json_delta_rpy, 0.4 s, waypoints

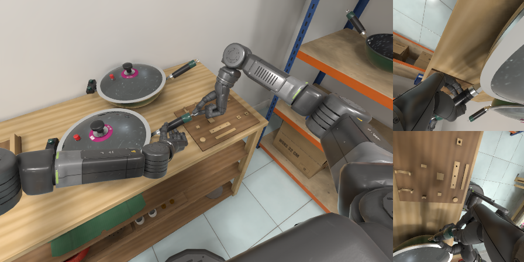R 510 -214 157, 15 88 -45, -42 -35 -83, 0, tips 15 41 124, 17 50 125, 6 45 62, -10 43 56, -22 42 51. L 521 -111 105, 97 -25 -2, 13 44 89, 24, tips 15 -27 124, 24 -66 126, 5 -65 125, -10 -43 55, -22 -42 51. Base. Head -22 50. Camera 65 -31 634, 59 -24 -77, -38 -93 0

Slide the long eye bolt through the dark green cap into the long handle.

{"right": {"position": {"x": 0.4, "y": 2.3, "z": -2.3}, "thumb": {"thumb_x": 2.5, "thumb_y": 8.9, "thumb_z": -3.0}, "index": {"index_x": 1.0, "index_y": -7.8, "index_z": -2.5}, "middle": {"middle_x": 0.0, "middle_y": 0.0, "middle_z": -0.1}, "ring": {"ring_x": -0.1, "ring_y": 0.3, "ring_z": -0.2}, "little": {"little_x": 0.6, "little_y": -0.5, "little_z": 0.3}}, "left": {"position": {"x": 0.0, "y": 0.2, "z": 0.0}, "rotation": {"roll": -0.1, "pitch": 0.0, "yaw": 0.0}, "grip": 0.10, "thumb": {"thumb_x": 2.0, "thumb_y": -15.0, "thumb_z": -4.0}, "index": {"index_x": -0.8, "index_y": 5.6, "index_z": -1.7}, "middle": {"middle_x": -0.3, "middle_y": 10.0, "middle_z": -4.0}, "ring": {"ring_x": -0.3, "ring_y": 0.6, "ring_z": 0.1}, "little": {"little_x": 0.4, "little_y": 0.0, "little_z": 0.0}}, "base": {"forward": 0.0, "left": 0.1, "turn_left": 0.0}}
